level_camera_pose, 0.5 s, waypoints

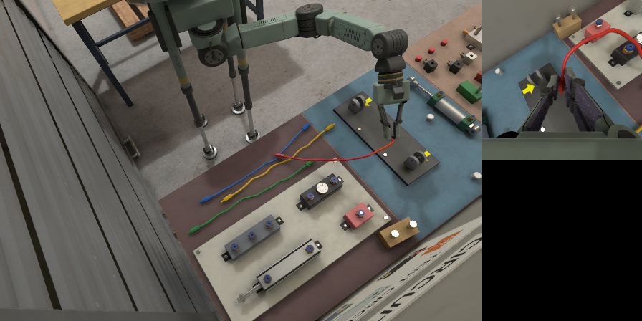R 365 828 473, 12 70 -70, -99 16 0, 10. Base. Camera 960, -8 90 44, 100 9 0
R591707368512570430401516500010 B500500500

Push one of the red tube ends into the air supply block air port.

R576708340521544413402509481000
